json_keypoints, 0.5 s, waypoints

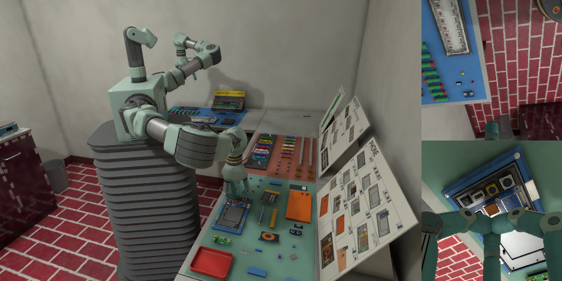R 372 -279 846, 0 0 -100, 14 -99 0, 0, tips 0 -7 133, 6 3 132, -5 3 133. L 164 588 1122, 0 0 -100, 0 -100 0, 142, tips 0 82 147, 71 -41 147, -71 -41 147. Base. Camera 281 -1075 1450, 2 91 -42, 100 -4 -6
{"right": {"points": [371.4, -279.0, 966.0, 370.4, -269.2, 846.0, 373.1, -289.1, 846.0], "thumb": [0.0, -6.7, 132.7], "index": [6.2, 3.4, 132.4], "middle": [-5.5, 3.4, 133.2]}, "left": {"points": [163.9, 588.1, 1242.4, 163.8, 506.9, 1122.6, 163.7, 669.0, 1122.3], "thumb": [0.0, 82.0, 146.6], "index": [71.1, -41.1, 146.5], "middle": [-71.1, -41.0, 146.5]}, "base": [0.0, 0.0, 0.000]}

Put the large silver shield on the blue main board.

{"right": {"points": [380.7, -295.3, 967.3, 378.7, -279.9, 847.3, 382.9, -311.0, 847.3], "thumb": [0.0, -17.6, 132.8], "index": [14.7, 8.3, 132.6], "middle": [-13.9, 8.6, 132.3]}, "left": {"points": [164.3, 587.8, 1242.4, 164.1, 506.7, 1122.5, 164.1, 668.8, 1122.3]}, "base": [0.0, 0.2, 0.000]}
